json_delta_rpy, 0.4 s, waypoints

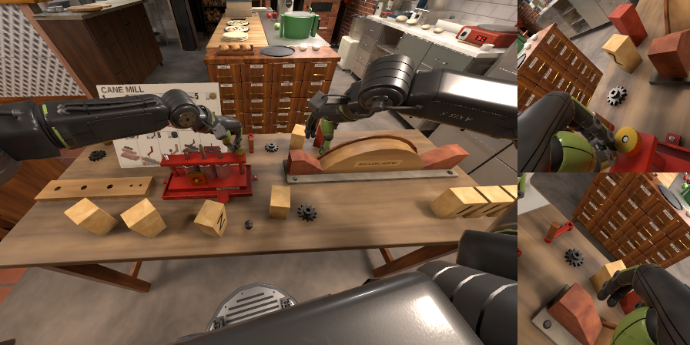R 436 -268 1005, 0 0 -100, 100 0 0, 56, tips 15 11 124, 24 83 126, 6 82 125, -10 40 66, -21 39 59. L 543 -43 940, 7 -8 -99, -58 81 -11, 0, tips 15 -39 125, 24 -49 125, 6 -50 125, -10 -40 66, -21 -39 60. Base. Camera 98 -19 1318, 64 -15 -76, -23 -97 0

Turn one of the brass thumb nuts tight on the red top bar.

{"right": {"position": {"x": 1.1, "y": -0.6, "z": -0.7}, "thumb": {"thumb_x": -0.1, "thumb_y": 0.2, "thumb_z": 0.0}, "index": {"index_x": -0.1, "index_y": 0.2, "index_z": 0.0}, "middle": {"middle_x": 0.0, "middle_y": 0.5, "middle_z": 0.0}, "ring": {"ring_x": 0.0, "ring_y": 0.0, "ring_z": -0.6}, "little": {"little_x": -0.6, "little_y": 0.1, "little_z": -0.5}}, "left": {"position": {"x": -15.4, "y": -33.2, "z": -0.7}, "rotation": {"roll": -0.5, "pitch": 0.2, "yaw": -0.1}, "thumb": {"thumb_x": 0.8, "thumb_y": -10.0, "thumb_z": -4.2}, "index": {"index_x": -1.0, "index_y": 5.3, "index_z": -1.9}, "middle": {"middle_x": 0.1, "middle_y": 5.2, "middle_z": -2.4}, "ring": {"ring_x": 0.0, "ring_y": -0.5, "ring_z": -2.5}, "little": {"little_x": -0.1, "little_y": 0.0, "little_z": -2.9}}, "base": {"forward": 0.3, "left": 0.1, "turn_left": 0.0}}
